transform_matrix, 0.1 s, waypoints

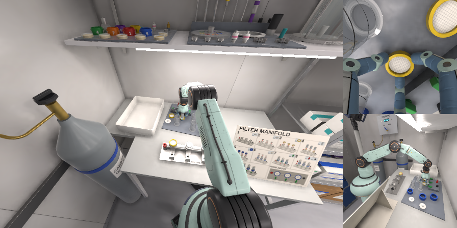R 602 -246 23, 1 0 -100, 82 -57 0, 40, tips 0 -28 146, 24 14 145, -24 14 145. Base. Camera 40 170 724, 63 -35 -69, -48 -87 0
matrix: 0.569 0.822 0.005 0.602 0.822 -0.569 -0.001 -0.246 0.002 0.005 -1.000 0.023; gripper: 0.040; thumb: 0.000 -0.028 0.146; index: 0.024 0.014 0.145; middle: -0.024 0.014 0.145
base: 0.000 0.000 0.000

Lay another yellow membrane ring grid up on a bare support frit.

matrix: 0.569 0.822 0.005 0.593 0.822 -0.569 -0.001 -0.241 0.003 0.005 -1.000 0.063; gripper: 0.025; thumb: 0.000 -0.017 0.142; index: 0.010 0.006 0.140; middle: -0.010 0.006 0.140
base: 0.000 0.000 0.001
